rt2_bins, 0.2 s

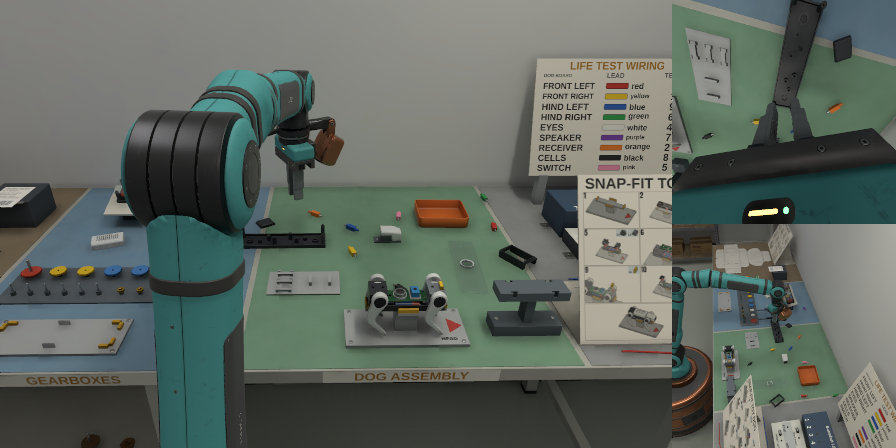R 741 123 138, 0 0 -100, 73 68 -1, 19. Camera -208 -238 616, 84 24 -48, 27 -96 0

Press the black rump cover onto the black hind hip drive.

0 149 163 118 128 126 138 210
